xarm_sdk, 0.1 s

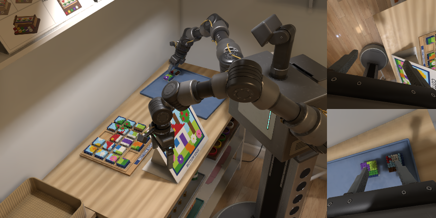R 13 -918 71, 17 -38 -91, -91 -42 0, 65. L 535 -19 337, 0 0 -100, 0 -100 0, 110. Base. Camera 959 887 1330, -34 -71 -61, -89 45 -3
right.set_servo_cartesian([13.0, -917.9, 71.1, 179.8, -24.9, -65.0])
right.set_gripper_position(501)
left.set_servo_cartesian([535.3, -19.0, 337.1, 180.0, 0.0, 0.0])
left.set_gripper_position(850)
base.move(0.0, 0.0, 0.0)

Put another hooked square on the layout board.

right.set_servo_cartesian([-14.1, -935.8, 63.6, 179.7, -25.7, -65.2])
left.set_servo_cartesian([536.1, -18.8, 336.6, 180.0, 0.0, -0.1])
base.move(-0.1, 0.0, 0.0)
